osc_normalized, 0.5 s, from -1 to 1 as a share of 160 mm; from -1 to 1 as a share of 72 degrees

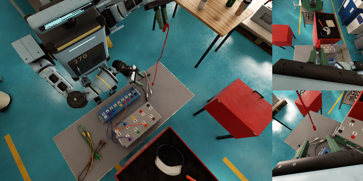R 419 197 251, 52 47 -71, 68 -73 2, 60. L 438 267 703, 69 -17 -70, -25 -97 0, 11. Base. Camera 734 -132 1149, -29 26 -92, 63 77 2

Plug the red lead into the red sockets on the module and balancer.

[0.000, 0.000, 0.000, 0.000, 0.000, 0.000, -0.09, 0.000, 0.000, 0.000, 0.000, 0.000, 0.000, 1.00, 0.000, 0.000, 0.000]
